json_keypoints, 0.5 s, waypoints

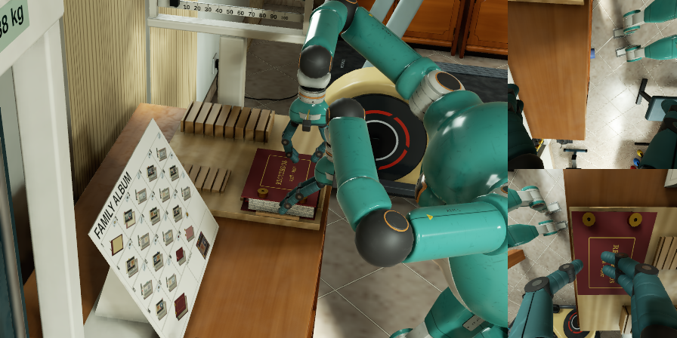R 389 -192 141, 1 0 -100, 97 -23 1, 27, tips 0 -22 145, 12 20 146, -12 22 147. L 382 69 150, 1 -1 -100, -96 29 -1, 126, tips 0 100 127, 12 -101 130, -12 -100 130. Base. Camera 752 1389 1104, -13 -84 -53, -99 12 5
{"right": {"points": [387.8, -192.0, 260.8, 366.5, -186.7, 140.6, 411.9, -197.6, 141.1], "thumb": [0.0, -22.3, 145.2], "index": [11.5, 20.5, 146.2], "middle": [-11.5, 22.5, 146.7]}, "left": {"points": [380.8, 70.3, 269.7, 311.7, 90.4, 149.0, 451.6, 48.3, 150.3], "thumb": [0.0, 100.3, 127.2], "index": [11.5, -100.5, 129.8], "middle": [-11.5, -100.5, 129.9]}, "base": [0.0, 0.0, 0.000]}

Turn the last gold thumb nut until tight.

{"right": {"points": [373.3, -282.9, 304.5, 351.2, -283.8, 184.2, 398.6, -284.0, 184.9], "thumb": [0.0, -22.6, 145.7], "index": [11.5, 21.1, 146.2], "middle": [-11.5, 22.2, 146.7]}, "left": {"points": [380.6, 70.3, 269.5, 311.5, 90.5, 148.9, 451.4, 48.3, 150.1], "index": [11.5, -101.0, 129.4], "middle": [-11.5, -100.7, 129.7]}}
